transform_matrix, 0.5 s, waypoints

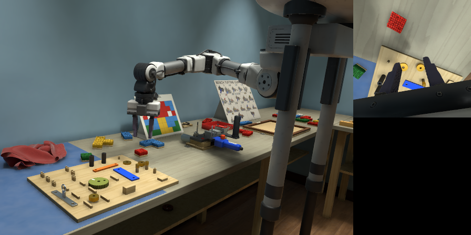R 573 300 112, 0 -1 -100, -76 -65 1, 44. Base. Camera -254 925 397, 71 -68 -20, -68 -73 7
matrix: 0.648 -0.762 -0.003 0.573 -0.762 -0.648 -0.005 0.300 0.002 0.006 -1.000 0.112; gripper: 0.044
base: 0.000 0.000 0.000

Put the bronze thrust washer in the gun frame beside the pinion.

matrix: 0.728 -0.686 -0.002 0.571 -0.686 -0.728 -0.005 0.364 0.002 0.005 -1.000 0.074
